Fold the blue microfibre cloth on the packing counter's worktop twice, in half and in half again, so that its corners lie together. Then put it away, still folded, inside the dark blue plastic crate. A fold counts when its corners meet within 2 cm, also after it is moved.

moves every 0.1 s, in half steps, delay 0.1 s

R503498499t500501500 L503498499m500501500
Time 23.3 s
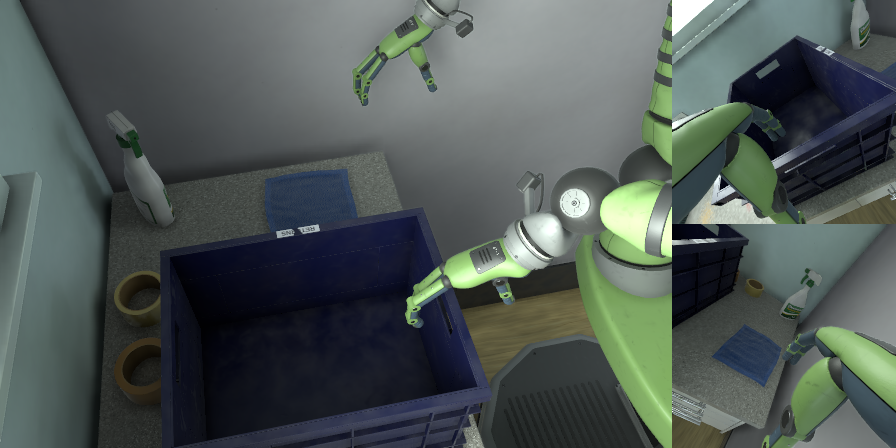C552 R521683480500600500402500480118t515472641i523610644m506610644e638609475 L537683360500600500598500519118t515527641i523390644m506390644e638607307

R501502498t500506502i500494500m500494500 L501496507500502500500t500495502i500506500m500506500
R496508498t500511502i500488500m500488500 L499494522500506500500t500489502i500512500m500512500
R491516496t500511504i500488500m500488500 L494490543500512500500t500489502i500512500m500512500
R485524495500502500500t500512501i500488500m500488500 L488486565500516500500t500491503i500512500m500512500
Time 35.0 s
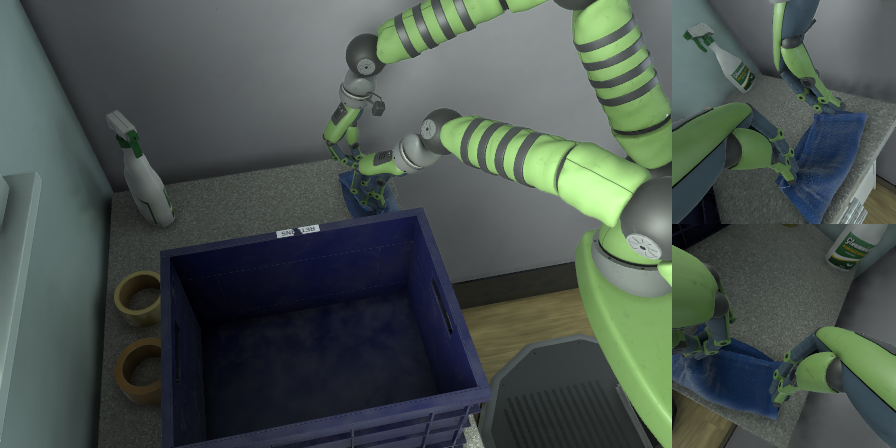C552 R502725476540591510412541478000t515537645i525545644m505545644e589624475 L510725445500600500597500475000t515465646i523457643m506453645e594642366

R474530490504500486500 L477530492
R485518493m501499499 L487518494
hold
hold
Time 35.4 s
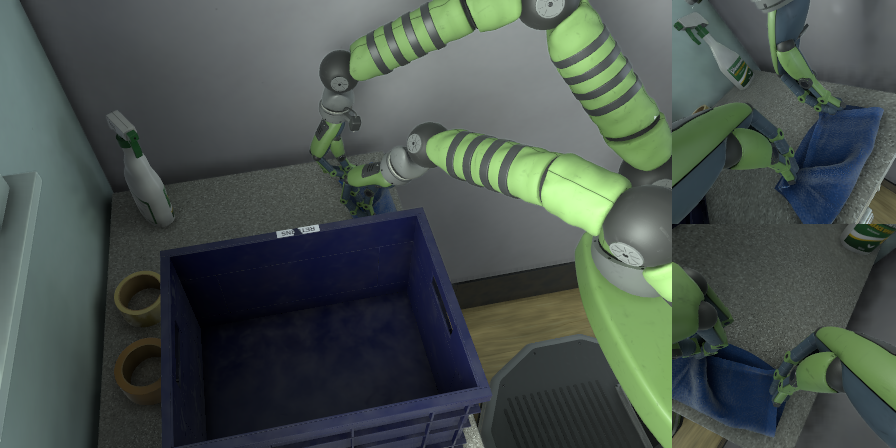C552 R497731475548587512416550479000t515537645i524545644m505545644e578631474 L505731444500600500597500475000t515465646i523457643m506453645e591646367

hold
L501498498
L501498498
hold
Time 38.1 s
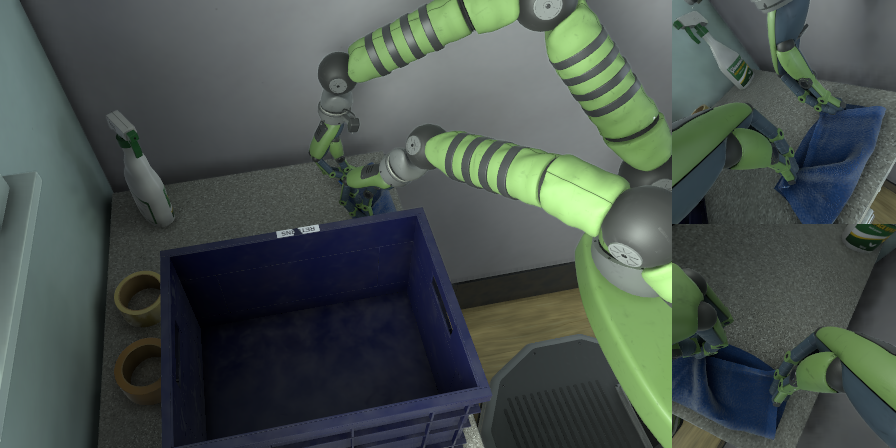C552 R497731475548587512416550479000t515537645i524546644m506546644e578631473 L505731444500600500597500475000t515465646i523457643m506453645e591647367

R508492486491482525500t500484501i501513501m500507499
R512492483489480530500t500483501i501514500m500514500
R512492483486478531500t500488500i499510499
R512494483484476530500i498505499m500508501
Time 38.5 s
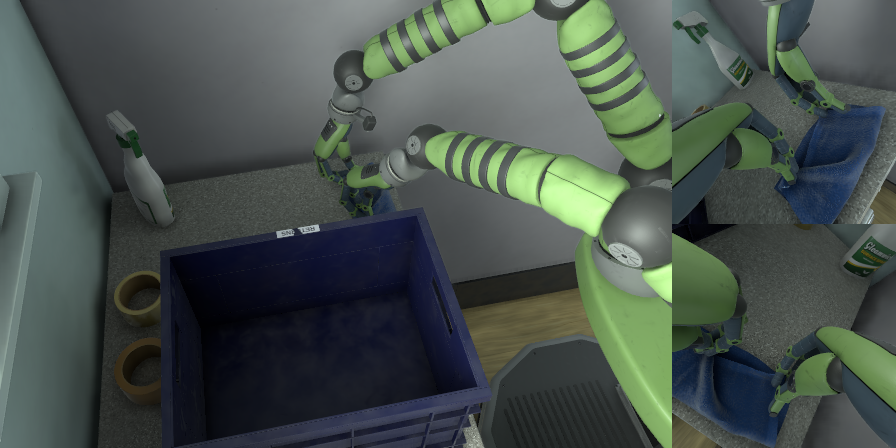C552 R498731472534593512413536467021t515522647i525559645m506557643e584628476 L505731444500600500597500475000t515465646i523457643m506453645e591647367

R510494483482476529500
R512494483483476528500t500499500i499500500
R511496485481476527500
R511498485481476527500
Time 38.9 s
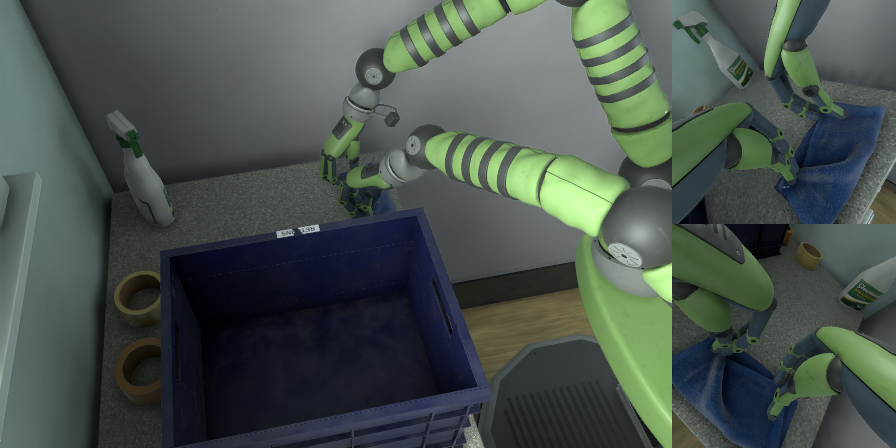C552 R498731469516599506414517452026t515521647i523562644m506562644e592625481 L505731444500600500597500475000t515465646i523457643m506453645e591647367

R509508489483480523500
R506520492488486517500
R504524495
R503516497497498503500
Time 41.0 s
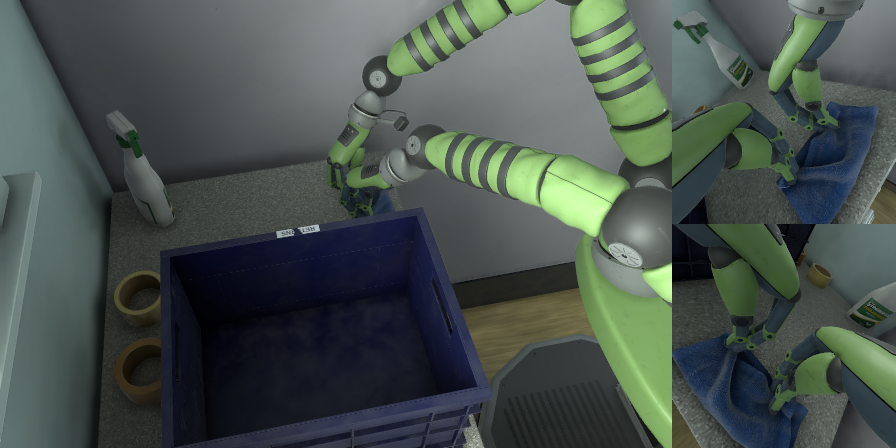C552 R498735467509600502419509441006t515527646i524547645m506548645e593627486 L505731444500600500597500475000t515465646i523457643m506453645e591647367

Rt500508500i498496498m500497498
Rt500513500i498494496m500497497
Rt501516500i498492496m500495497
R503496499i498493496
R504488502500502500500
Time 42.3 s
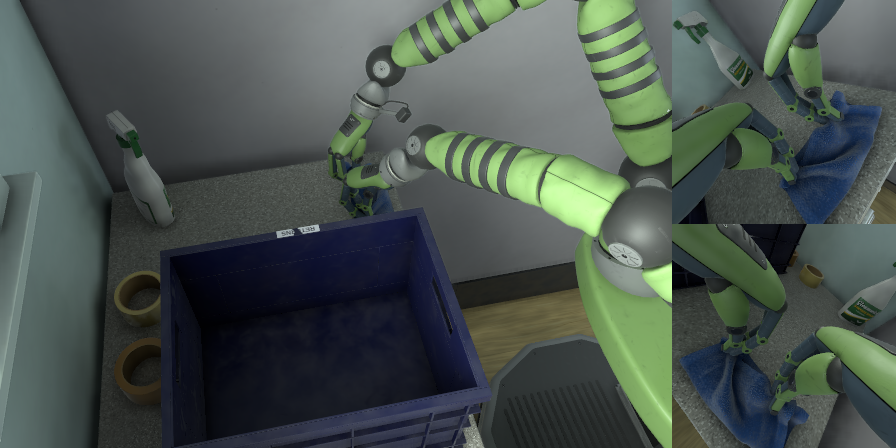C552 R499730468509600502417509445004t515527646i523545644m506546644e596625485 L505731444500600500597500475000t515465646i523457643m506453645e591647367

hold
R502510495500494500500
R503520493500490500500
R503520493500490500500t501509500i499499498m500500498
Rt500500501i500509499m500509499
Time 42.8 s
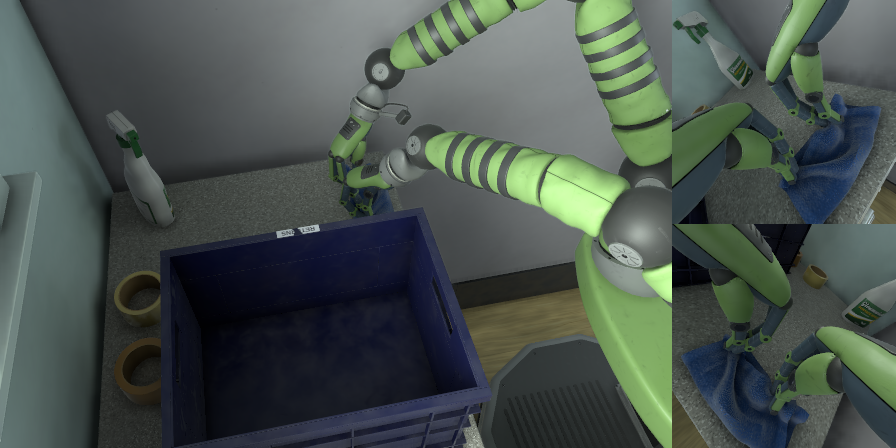C552 R499732468509600502419509442004t515527646i523545644m506546644e595626486 L505731444500600500597500475000t515465646i523457643m506453645e591647367

Rt500494500i501515500m500512499
Rt500492500i501515501m500513500
hold
Ri500503500
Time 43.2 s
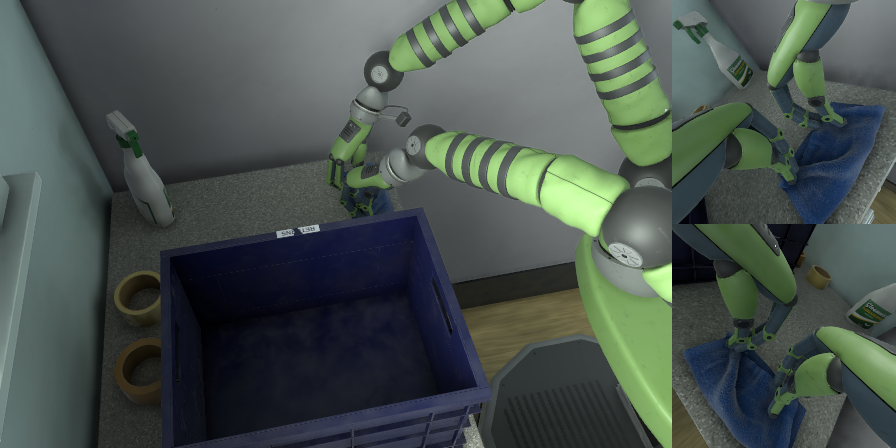C552 R499733468509600502420509441023t515522647i523560644m506560644e594626486 L505731444500600500597500475000t515465646i523457643m506453645e591647367

Rm500501500
hold
R503498499
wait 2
R495488502501508503500
R484480506499518506500
R474482510498530510500
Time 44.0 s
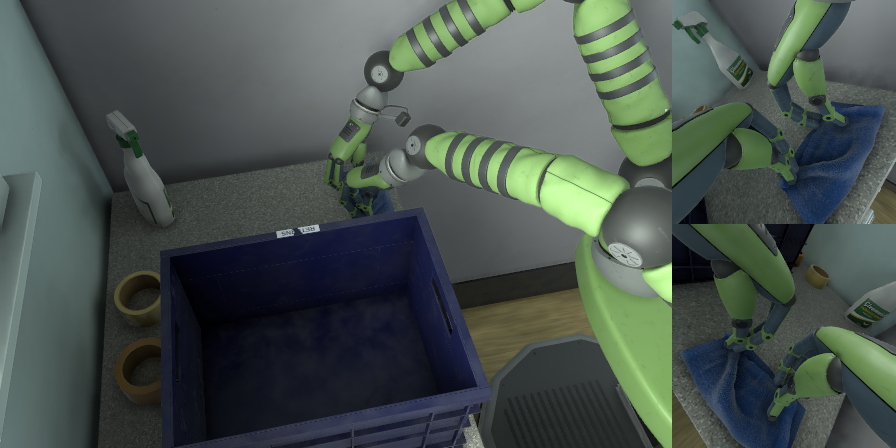C552 R499732468509600502418508443026t515520647i523562644m506562644e594626486 L505731444500600500597500475000t515465646i523457643m506453645e591647367

R466490513498538510500
R463498514500540511500
R466498513501538512500
R479498508500526509500
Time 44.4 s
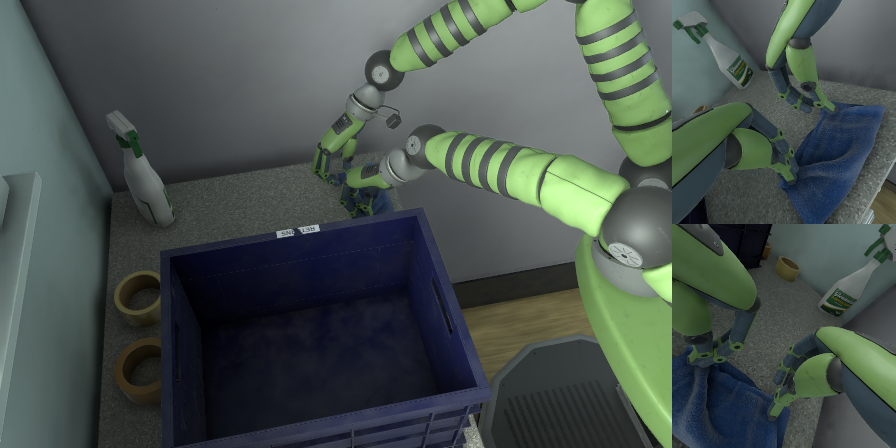C552 R492731470503600500407503462026t515520647i523562644m506562644e594625484 L505731444500600500597500475000t515465646i523457643m506453645e591647367

hold
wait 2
R501498498
hold
R506498496502490496500
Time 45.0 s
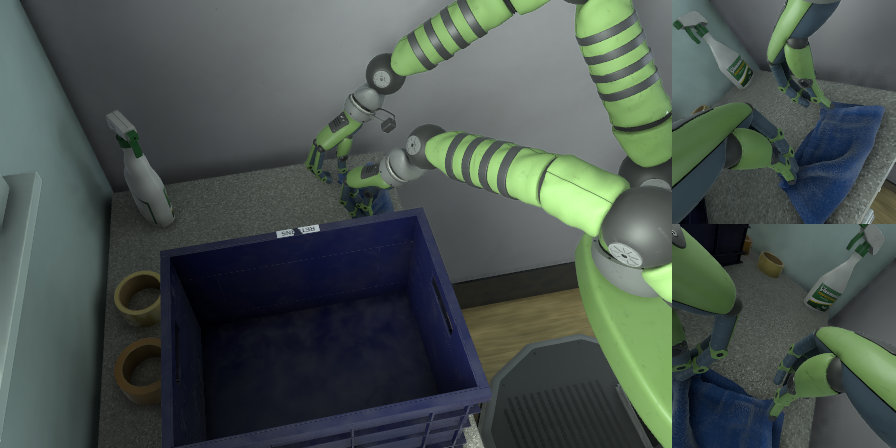C552 R490731471500600500404500470026t515520647i523562644m506562644e594624482 L505731444500600500597500475000t515465646i523457643m506453645e591647367

R510498493502478495500
R512498492504468491500
R512498492504464491500
R513496491507464490500
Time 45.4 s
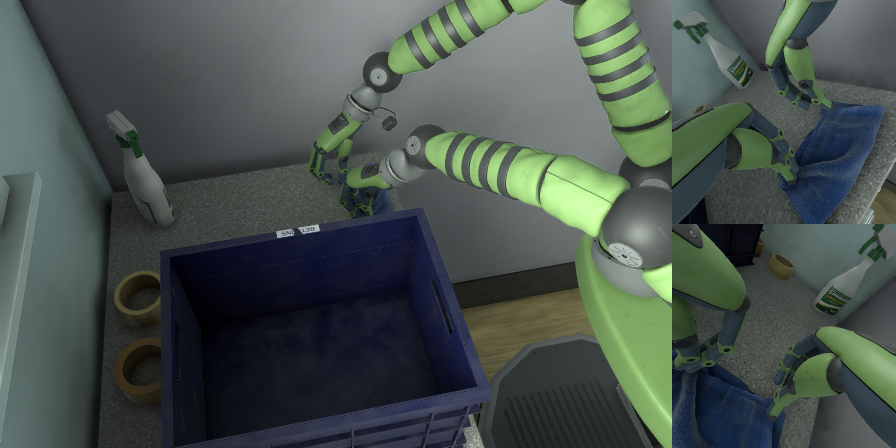C552 R491731471503600501408503461026t515520647i523562644m506562644e593625484 L505731444500600500597500475000t515465646i523457643m506453645e591647367

R513498491507464490500
R513500491507464490500
R513506491506466492500
R510516493504476495500
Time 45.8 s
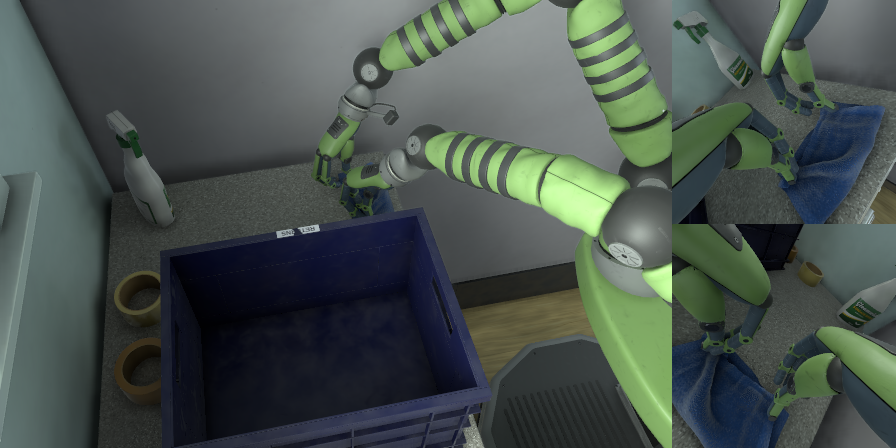C552 R493731470508599506420511442026t515520647i523562644m506562644e591628485 L505731444500600500597500475000t515465646i523457643m506453645e591647367

R507526494503486497500
R503522497
R503512497
hold
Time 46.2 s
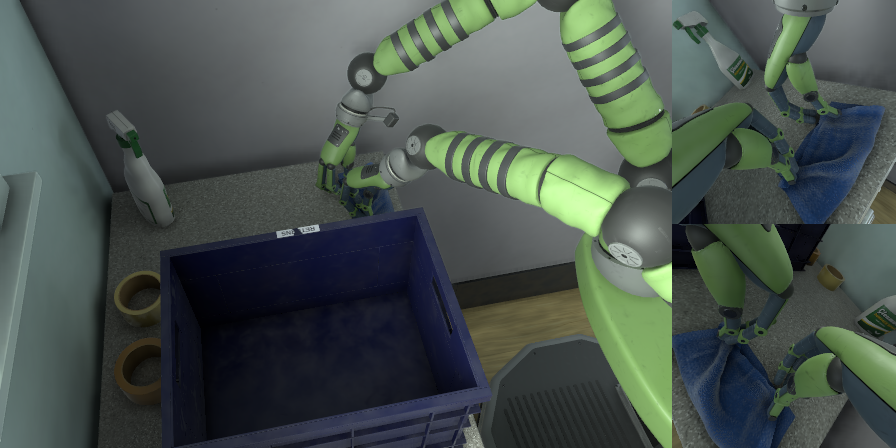C552 R494735469510599510427514433026t515520647i523562644m506562644e588630486 L505731444500600500597500475000t515465646i523457643m506453645e591647367

hold
hold
Rt500505500i500496500m500495500
hold
Rt500505500i500496500m500495500
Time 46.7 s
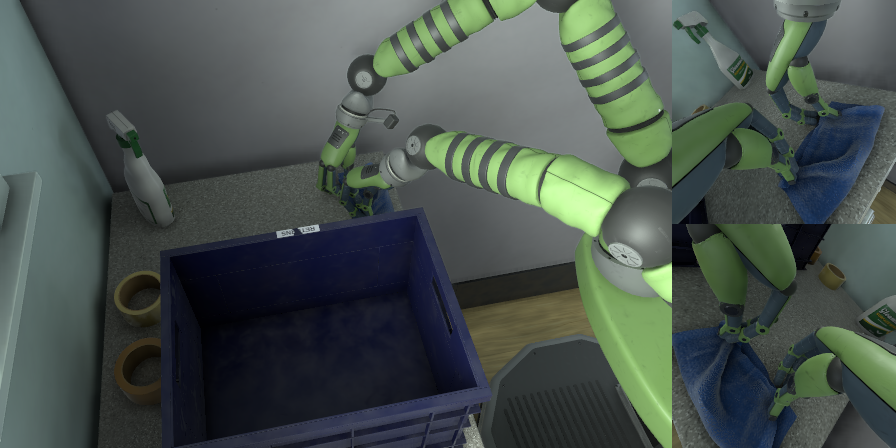C552 R494736469510599510427514433023t515522647i523560644m506560644e588630486 L505731444500600500597500475000t515465646i523457643m506453645e591647367

Rt500505500i500495500m500495500
Rt500505500m500495500
Rt500505500i500495500m500495500
Rt500505500i500495500m500495500
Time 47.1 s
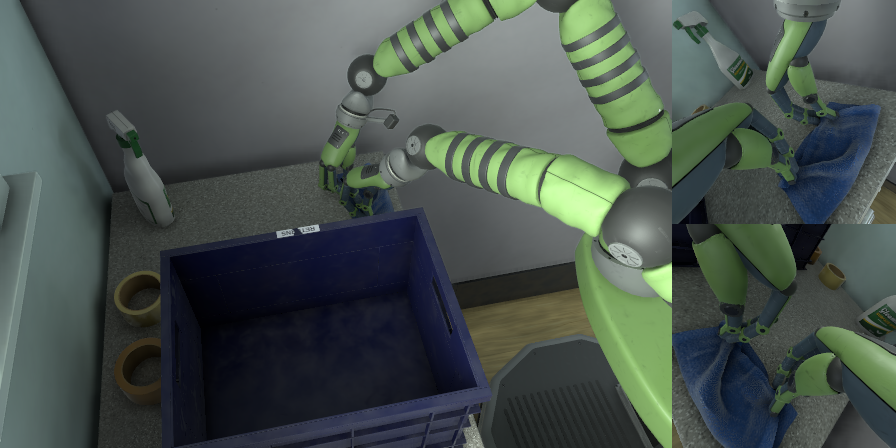C552 R494736469510599510427514433014t514525646i523554644m506553644e588630486 L505731444500600500597500475000t515465646i523457643m506453645e591647367

Rt500505500i500495500m500495500
Ri500495500m500494500
Rt501505500i500495500m500494500
Rt501500500i500494500m500493499
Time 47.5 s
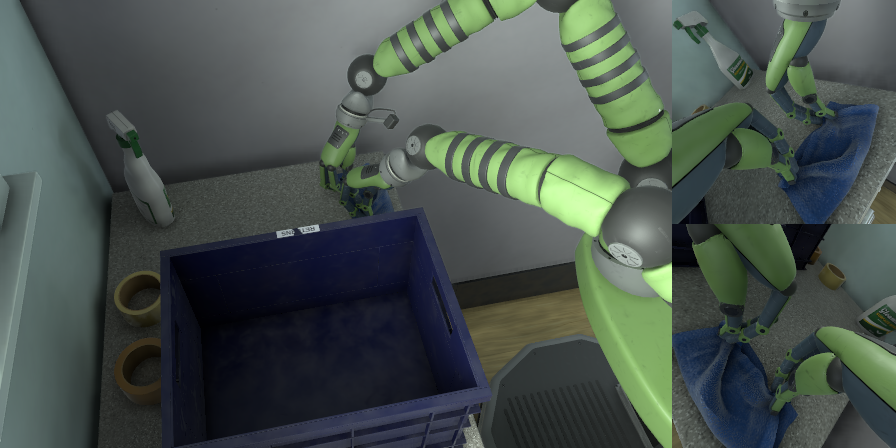C552 R494736469510599510427514433007t514527646i524549644m506549645e588630486 L505731444500600500597500475000t515465646i523457643m506453645e591647367

Ri499494500m500492499
Ri499494499
Rt499506500i499497498m499497498
Rt500512500i498496497m499497497
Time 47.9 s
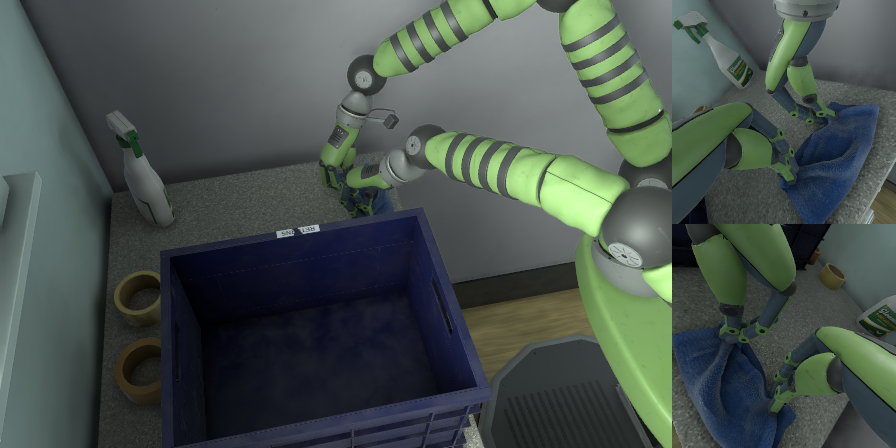C552 R494736469510599510427514433003t516525646i523543644m506544645e588630486 L505731444500600500597500475000t515465646i523457643m506453645e591647367

Rt500516499i498494496m499496496
R504494502500502500500
R507486503500506500500m500496498
R510476507500508500500
R514470508500508500500
R512474508500506500500t501513500i498493497
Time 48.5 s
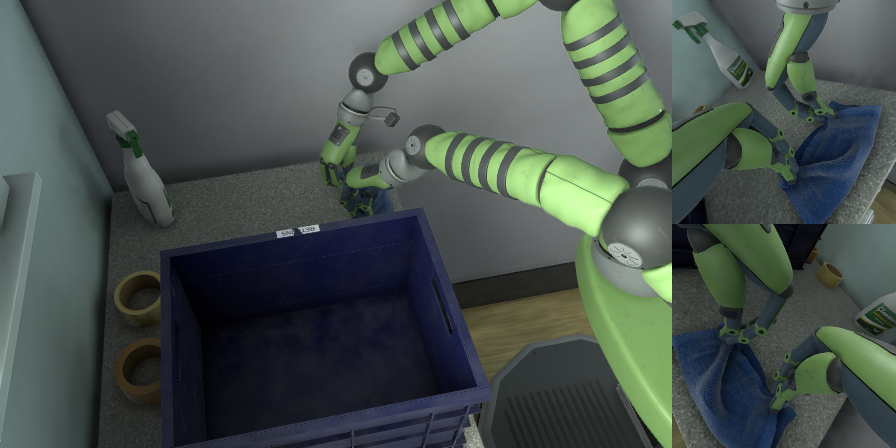C552 R495734470511599510425514435000t515529646i523544643m506543643e589629486 L505731444500600500597500475000t515465646i523457643m506453645e591647367

R507484503
hold
hold
hold
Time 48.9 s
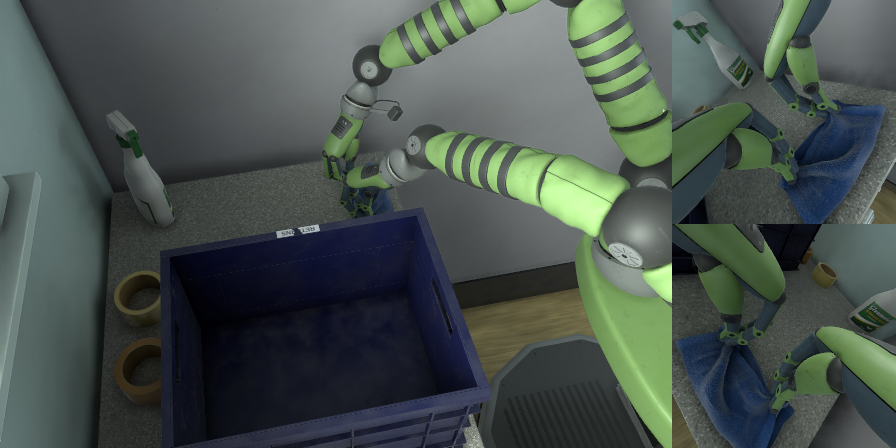C552 R496731471511599509424514437000t515529647i523544643m506543644e591627485 L505731444500600500597500475000t515465646i523457643m506453645e591647367

L502506501
L501516503
L501522503
R503496499500502500500 L501522503
R505490504500510500500 L502514501
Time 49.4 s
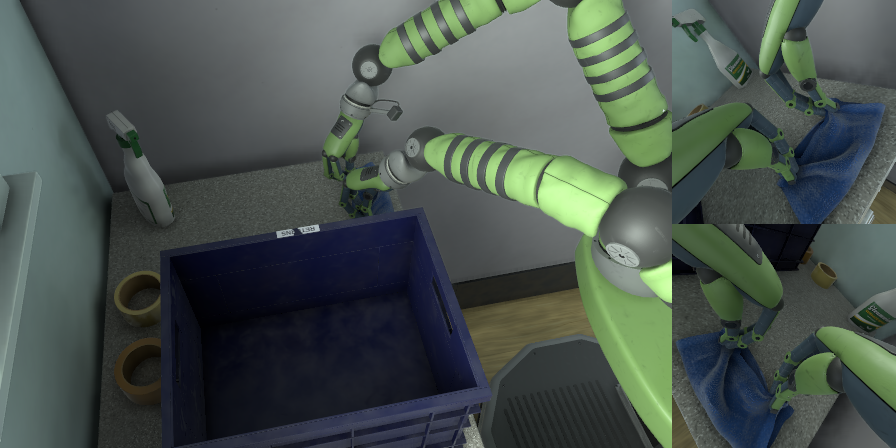C552 R496731471511599509424514437000t515529647i523544643m506543644e591627485 L505734444500600500597500475000t515465646i523457643m506453645e591648368

R504484511501518498500
R504478515503524499500 L503502499
R503478517503528497500 L503502499500502500500e491508496
R505478518503528497500
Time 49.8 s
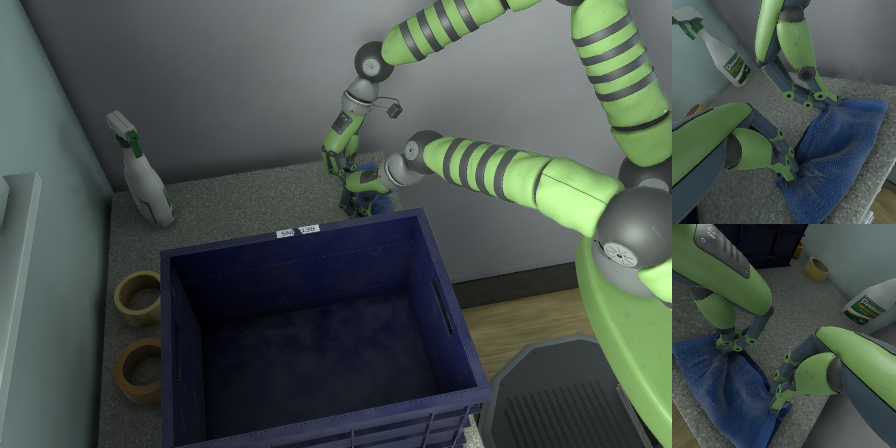C552 R496729472512599508419515444000t515529647i523544643m506543644e593626484 L505735444500600500597500475000t514465646i523458643m506453645e590649368

R504478515502526496500
R505484509501516498500 L503502499
hold
R502496501
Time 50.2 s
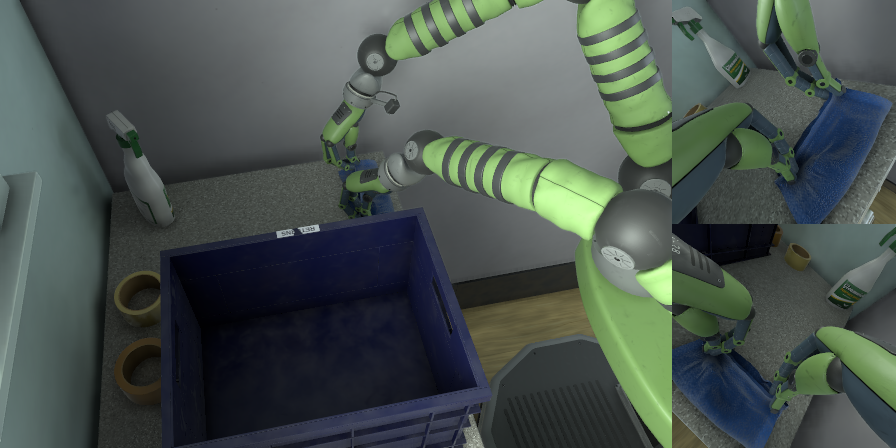C552 R497726475516598507411517457000t515529647i523544643m506543644e595623481 L505735444500600500597500474000t515465646i523458643m506453645e590649368

hold
hold
hold
R504484500499504502500 L504482500
R506468501498506505500 L507460499500498500500
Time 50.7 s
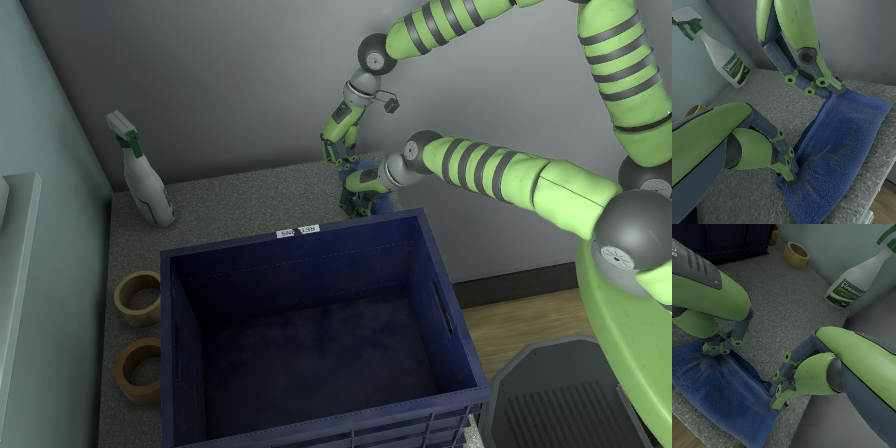C552 R497726475516598507411517458000t515529647i523544643m506543644e595623481 L505735444500600500597500474000t515465646i523458643m506453645e590649368

R510446502496508509500 L511428500
R514428504495510511500 L513404501
R515416505494512513500 L513390501500498500500
R514412504494514513500 L514386502
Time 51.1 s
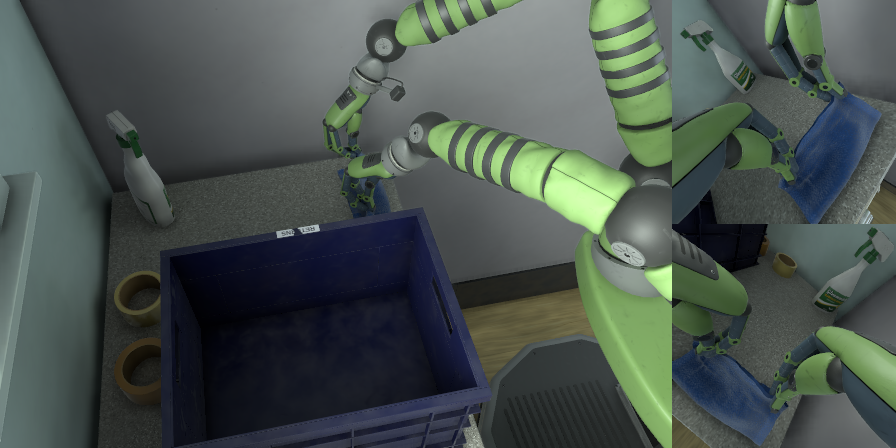C552 R498716476511599504408512462000t515529647i523544643m506543644e600620480 L506723445500600500597500475000t514465646i523458643m506453645e592645366

R514412504496514514500 L514386502500498500500
R514416504496512514500 L514390502
R512432503497510512500 L513408499500498500500
R512452503497508507500 L513430499
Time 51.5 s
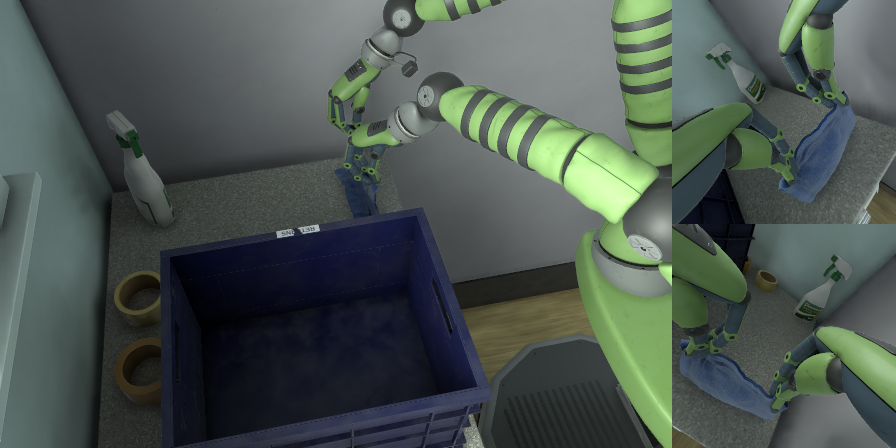C552 R500701477503600501405503469000t515529647i523544643m506544644e610615478 L508704445500600500597500476000t514465646i523458643m506453645e595641365

R520482505 L521470503
R534508507499502502500 L534502507
R554530511 L554530511
R569544513 L569544513
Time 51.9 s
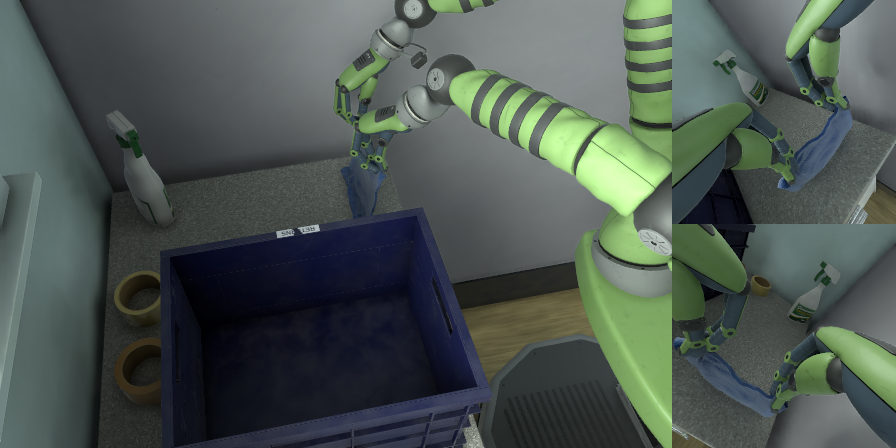C552 R503699478500600500404500472000t515529647i523544644m506544644e616613477 L512699446500600500597500476000t514465646i523458643m506453645e597638365

R574554516 L574554516e529474500
R572560515 L572560515e527480503
R570564516 L570566514e525486509
R566564514 L566566514
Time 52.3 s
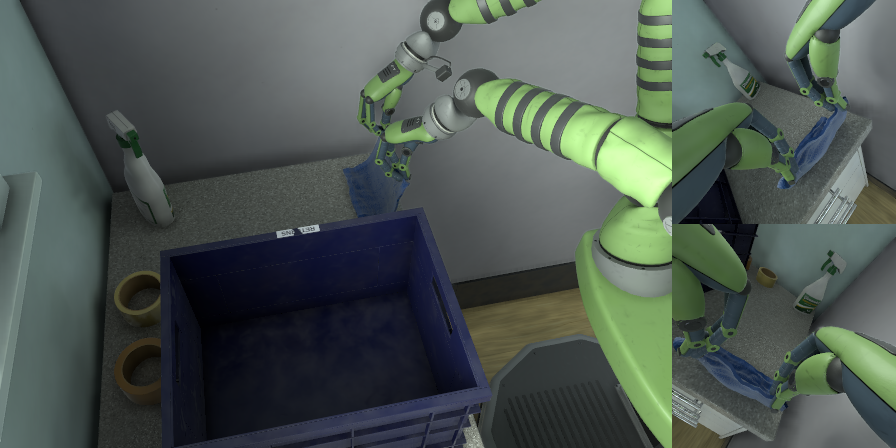C552 R516709480500600500404500472000t515529647i523544644m506544644e622611475 L524709449500600500597500476000t514465646i523458643m506453645e603633365

R558556513 L558556513
R544544509 L544544509
R526526505 L527526503
R514512502
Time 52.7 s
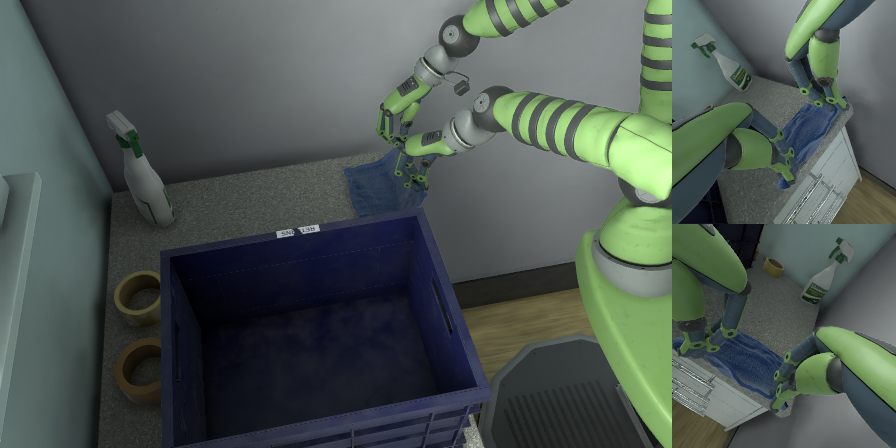C552 R525719483500600500404500472000t515529647i523544644m506544644e625610475 L534719451500600500597500476000t514465646i523458643m506453645e607631367

hold
hold
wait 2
R484488497503500493500 L487490499
R465480495505502485500 L470484498500502500500
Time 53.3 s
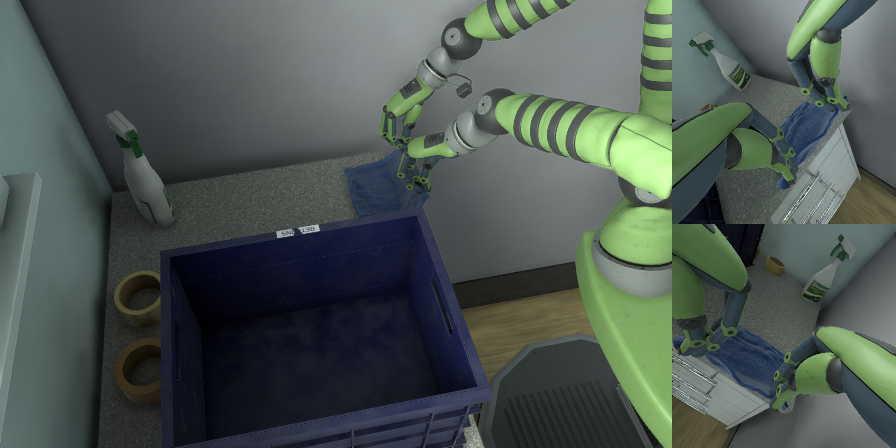C552 R526720483500600500404500472000t515529647i523544644m506544644e626610475 L534720451500600500597500476000t514465646i523458643m506453645e608631368

R442478491507504475500 L445478495500504500500
R427484491510506467500 L428482489502506501500
R418500487512504464500 L419498485
R417518484512504464500 L419520481
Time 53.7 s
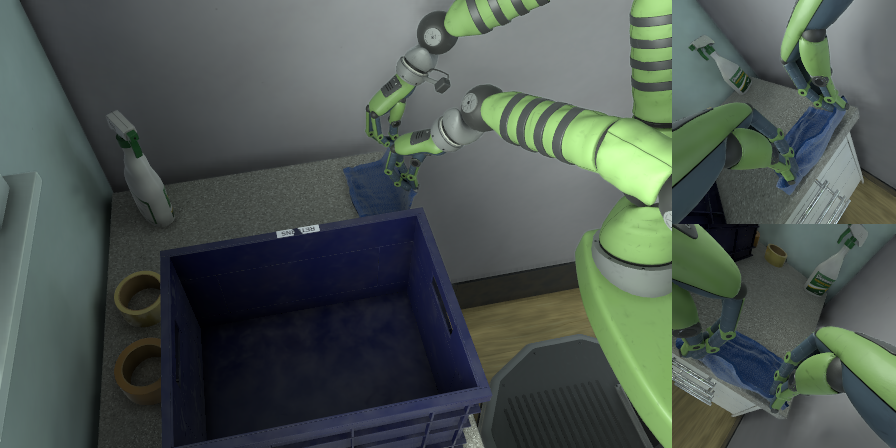C552 R518717482513599503404513474000t515529647i523544643m506544644e617613478 L526717451500600500597500474000t514465646i523458643m506453645e603634367

R427538482511502466500 L430536484
R436548482510502467500 L443544485500500500500
R448550483509500471500 L456546487
R456548487507500475500 L462546487
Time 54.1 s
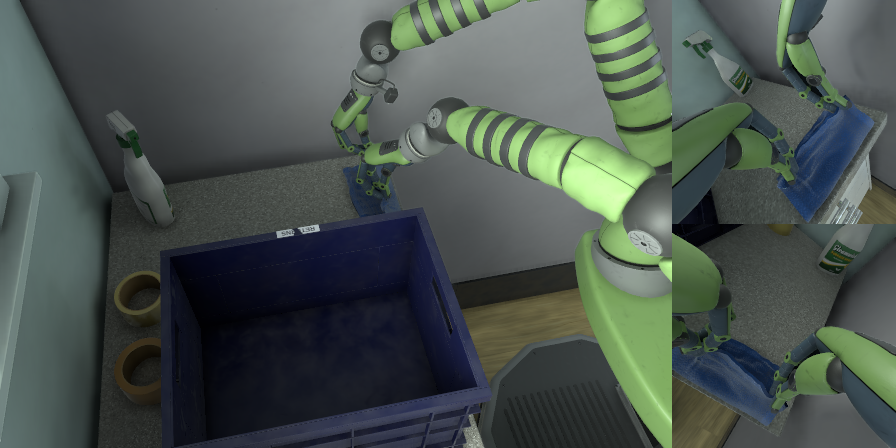C552 R505722480535593509410536477000t515529647i523543643m506543644e595622479 L513722449500600500596500474000t514465646i523458643m506453645e595642367

R466542489506500481500 L470542489
R472534489504500486500 L475534491
R484520493503498493500 L485518495
hold
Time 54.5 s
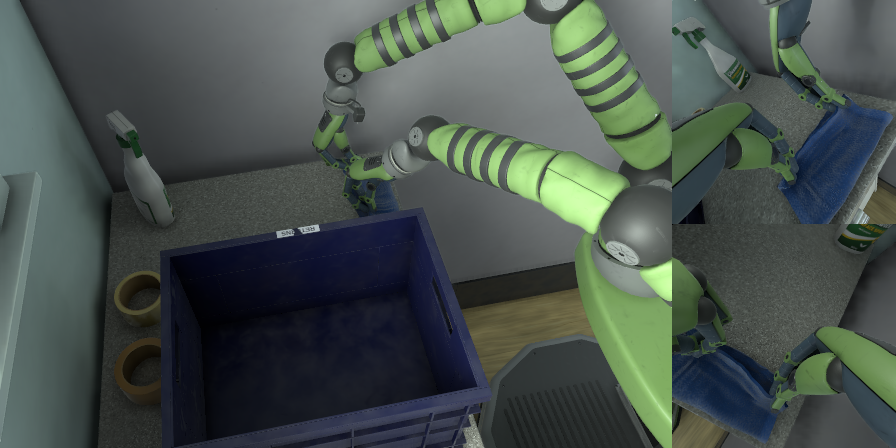C552 R498730479547587512415549478000t515529647i523543643m506543643e580631478 L506730447500600500596500474000t514465646i523458643m506453645e591648368

R501500498
hold
L503498497
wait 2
R499498502 L503498503
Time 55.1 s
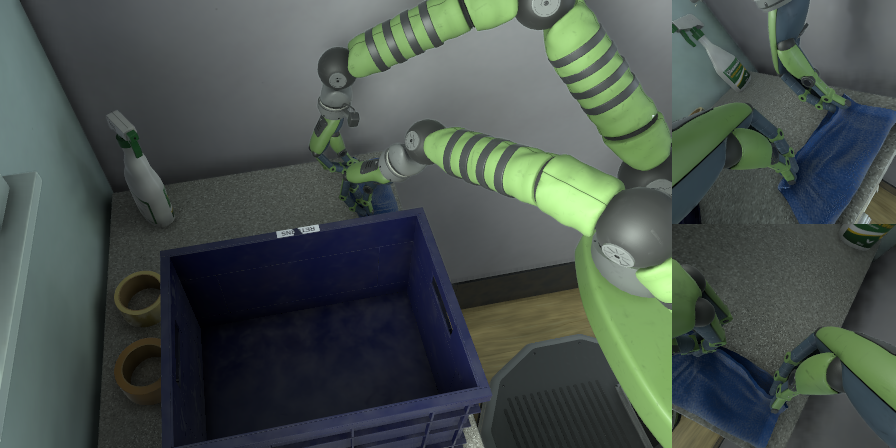C552 R497731478548587513416550478000t515529647i523543643m506543643e578633477 L505731447500600500596500474000t514465646i523458643m506453645e590649368

R495500506t501512499 L504500506
Rt501507499i499499498m500501499 L504500506t501493500i499500499m500502498
Rt500498500i500510500m500511500 Lt501504500i501491500m500494498
Rt500492500i500516500m500516500 Lt500512501i500485501m500489499
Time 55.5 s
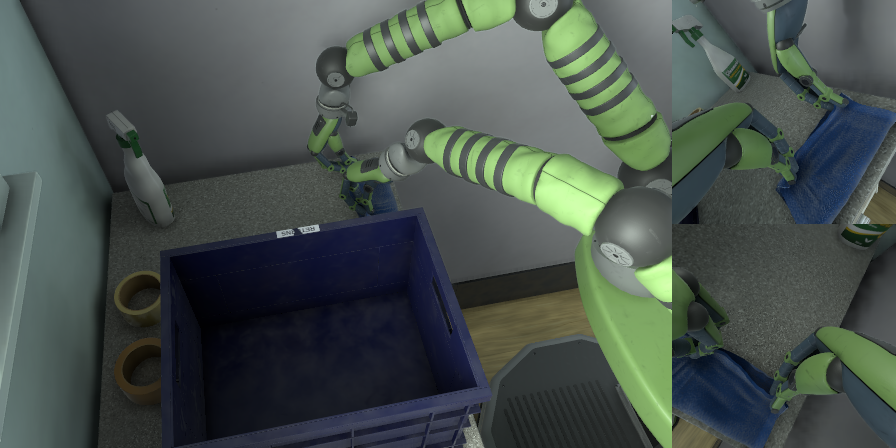C552 R496732479548587513416550478000t515530646i523545643m506544643e578633477 L505732448500600500596500474000t515465646i523456644m506452645e590649369

Rt500489500i500517500m500514500 Lt500514500i500488500m500489499
Rm500510500 Lt500510500i499491500
Ri500504501
Rt500498500 Li500498500
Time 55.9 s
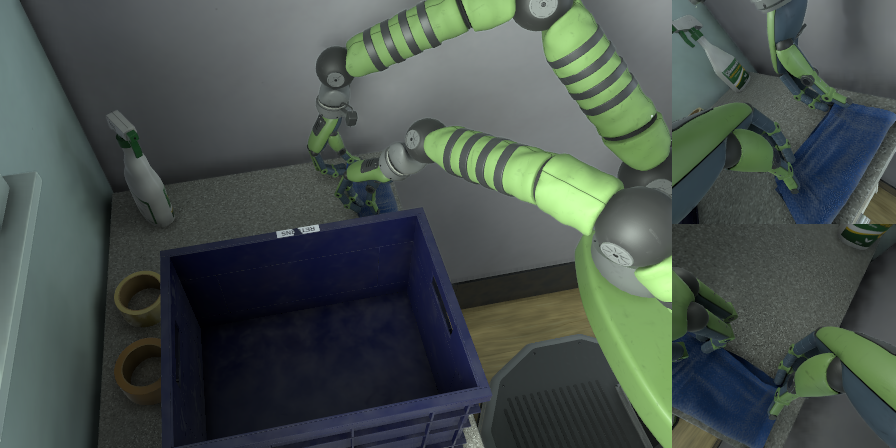C552 R496732479548587513416550478026t515521647i523563643m506561643e578633477 L505732448500600500596500474020t515476647i523442644m506440643e590649369

Lt500501500
Lm500501500
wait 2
R501476498498502510500 L502478495
R502458496494504517500 L506458487
R507444490493510525500 L521442477
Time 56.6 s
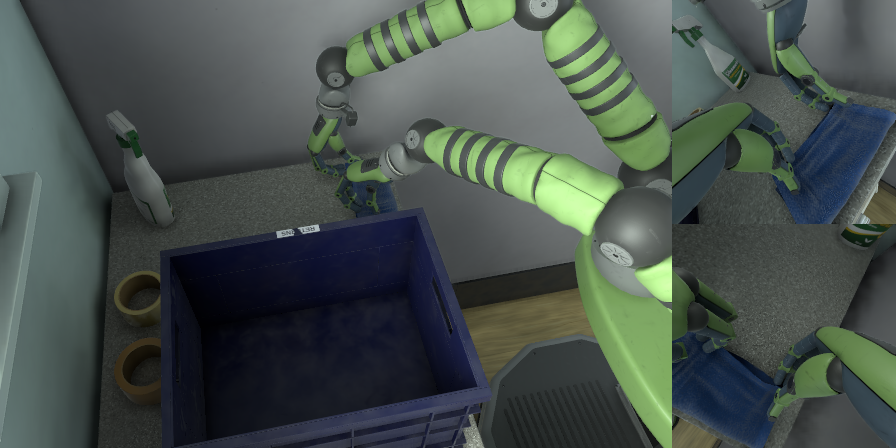C552 R496731479547587512416549478027t515520647i523562644m506562643e578633478 L505731448500600500596500474021t515477647i523441644m506441643e590649369

R515450482492520527500 L543440467
R519464473493528525500 L574452459
R521478468495534522500 L598462452e558412449
R523488464495538520500 L613474448
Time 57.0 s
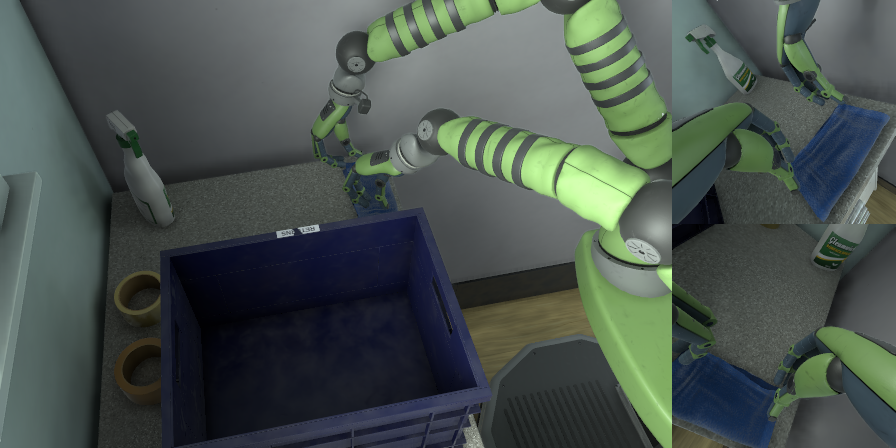C552 R497723477534594505407534485027t515520647i523562644m506562643e589625478 L511722443500600500596500474021t515477647i523441644m506441643e595639363

R524494462496540518500 L616478443
R526496461497540516500 L613482435
R526496461498540514500 L605486423
R526496461500540515500 L595492411498498499500
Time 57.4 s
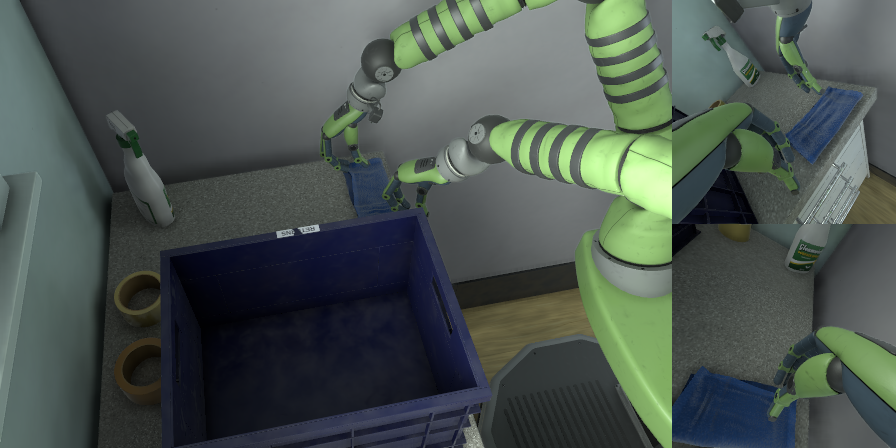C552 R500722470523597496403524507027t515520647i523562644m506562643e597619474 L531718433500600500596500474021t515477647i523441644m506441643e609623354

R524498461500540515500 L583496399
R525498459502540516500 L573500392498496499500
R525498459502540514500 L563504386501494498500
R525496459504540515500 L555506382501490498500
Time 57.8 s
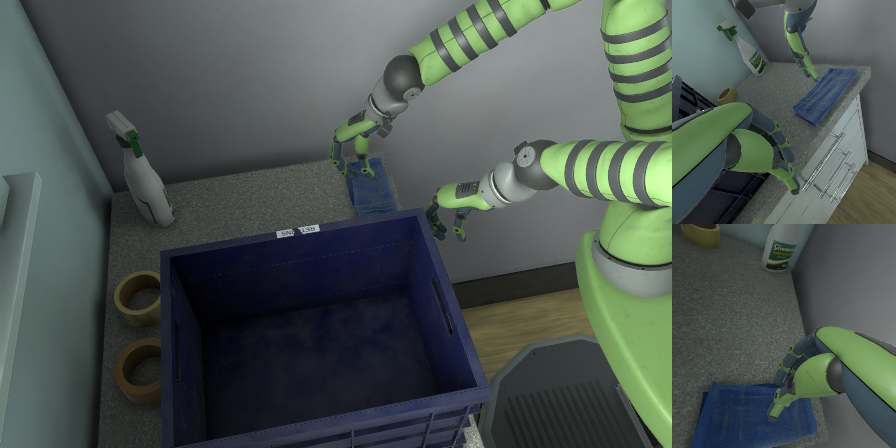C552 R503722463513599491406515531027t515520647i523562644m506562643e603614470 L546717416499600500597501475021t515477647i523441644m506441643e621613342

R525496459504540515500 L551506378500486500500
R525496459504540515500 L546506378498482499500
R525498459504540515500 L543506377498478499500
R525498459506540516500 L538506377498474499500
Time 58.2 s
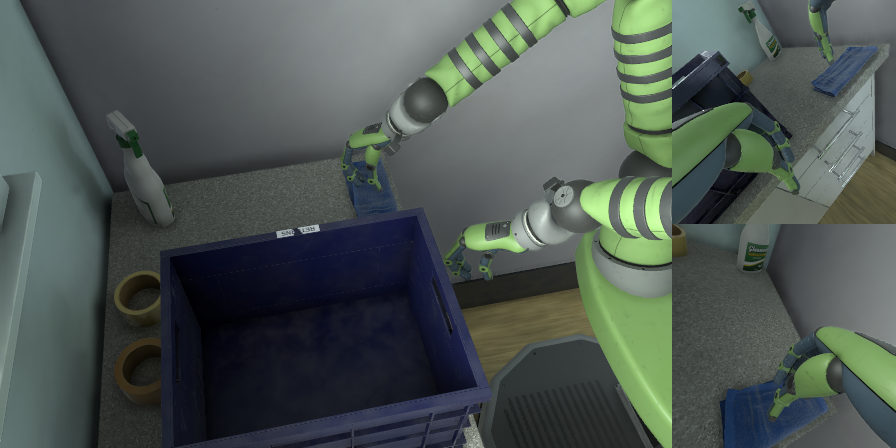C552 R507722456502600492415506553027t515520647i523562644m506562643e606612466 L554718395500600501598501482021t515477647i523441644m506441643e632607330

R523498458509542515500 L535506380498474499500
R524498456509542513500 L528504399500476500500
R524498456509540513500 L522504422500482500500
R523498458509538513500 L513502456
